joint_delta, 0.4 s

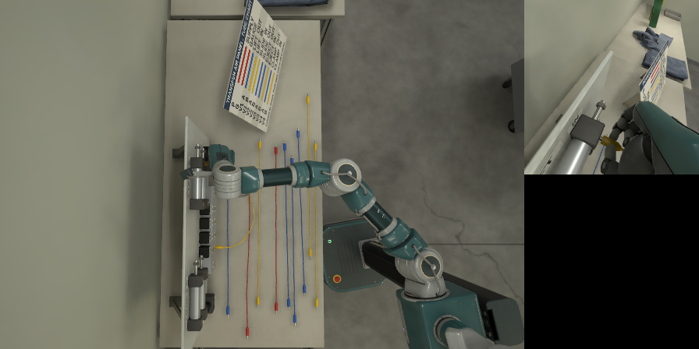R joints 100 60 -80 57 -124 94 -80, 612 -572 312, 35 13 -93, -18 -96 -20, 0, tips 18 36 106, 18 57 109, 7 45 63, -10 42 57, -20 38 54. Torso joints 728. Camera 468 -436 1320, -1 -7 -100, -98 18 0

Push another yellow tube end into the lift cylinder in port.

R501476499463497487488501t503521485i505478483m500500500r500500499l501500501
